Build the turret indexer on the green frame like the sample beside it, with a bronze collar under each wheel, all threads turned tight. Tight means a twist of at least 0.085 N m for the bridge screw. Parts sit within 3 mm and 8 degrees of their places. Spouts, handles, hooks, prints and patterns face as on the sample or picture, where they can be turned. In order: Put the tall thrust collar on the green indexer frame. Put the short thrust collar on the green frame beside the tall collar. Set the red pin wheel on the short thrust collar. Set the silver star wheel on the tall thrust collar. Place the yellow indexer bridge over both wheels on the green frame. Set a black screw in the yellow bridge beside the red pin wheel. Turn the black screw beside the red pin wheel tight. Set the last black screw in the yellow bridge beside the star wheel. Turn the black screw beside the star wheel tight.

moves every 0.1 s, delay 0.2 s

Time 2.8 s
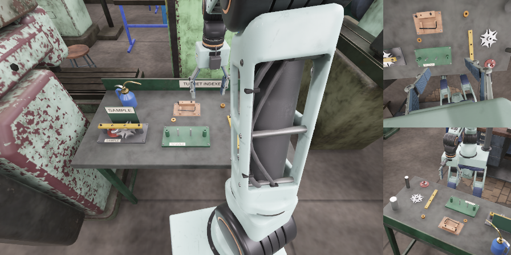C551 R519608382500600499598500518088e517505301

R526541542501500500467
R526542542
R525541541
R525541542
R525541541502500500500
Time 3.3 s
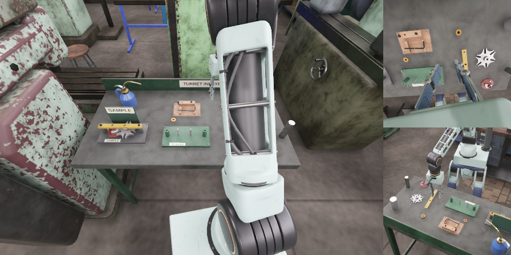C551 R533630405500600498598500518040e519523328

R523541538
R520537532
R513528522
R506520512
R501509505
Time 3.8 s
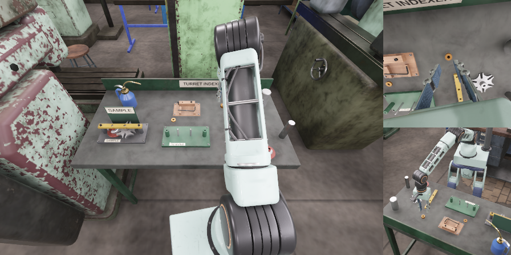C551 R544651422500600499598500518040e526545345

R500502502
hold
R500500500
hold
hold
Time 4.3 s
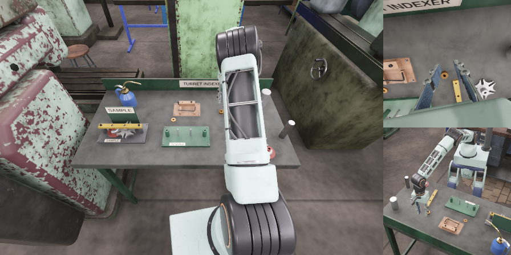C551 R545653424500600500598500518040e527547346

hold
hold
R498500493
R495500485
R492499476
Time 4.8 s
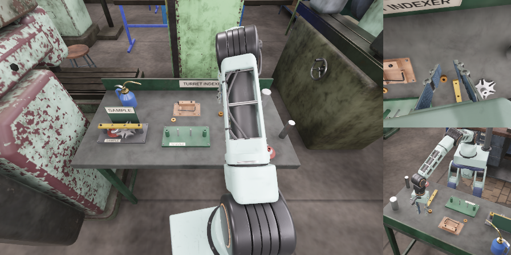C551 R544653423500600500598500518040e526545345

R491499471
R492500474
R494500481
R497500491
hold
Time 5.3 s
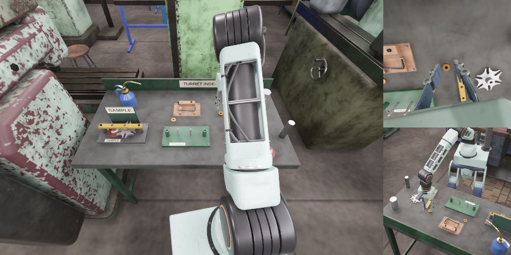C551 R541653410500600501598500518040e523535339

R500500500
hold
R500501499
R500504498
R500509496
R500514495e496506504
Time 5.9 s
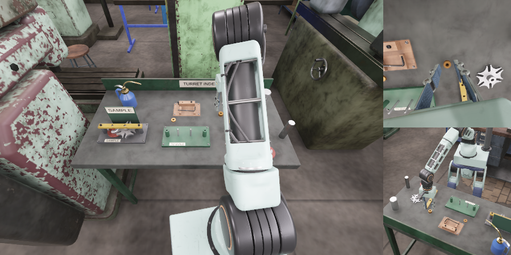C551 R540653409500600500598500518040e523534338

R499517496e496508505
R499514499
R499509500
R500504500
hold
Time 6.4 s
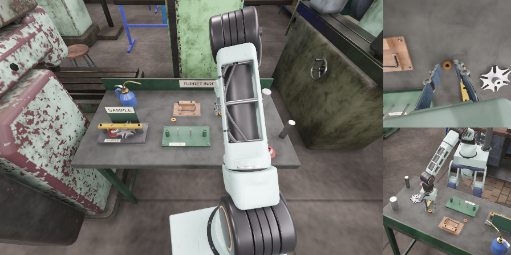C551 R540660408500600500598500518040e522537340

hold
R500500500499500500474
hold
hold
hold
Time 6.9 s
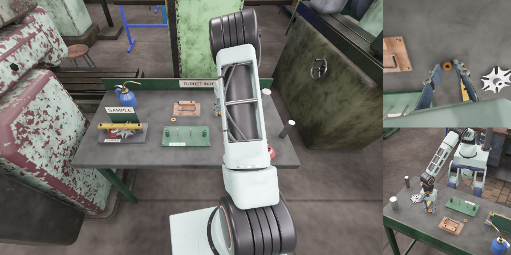C551 R540661408500600499598500518040e522538341

hold
hold
hold
hold
hold
